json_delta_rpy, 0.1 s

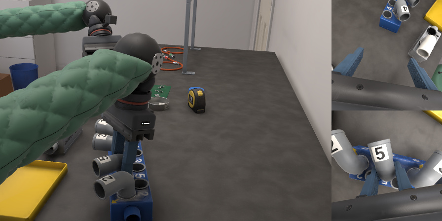R 619 -717 76, -16 3 -99, 24 97 -1, 30. L 854 -405 127, -34 -62 -71, -88 48 0, 90. Camera 189 -1194 461, 70 60 -39, 66 -75 4

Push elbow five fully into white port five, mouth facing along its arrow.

{"right": {"position": {"x": -4.7, "y": -1.2, "z": -1.0}, "rotation": {"roll": 0.0, "pitch": 0.0, "yaw": -0.7}, "grip": 0.00}, "left": {"position": {"x": 0.0, "y": -0.1, "z": 0.0}}}
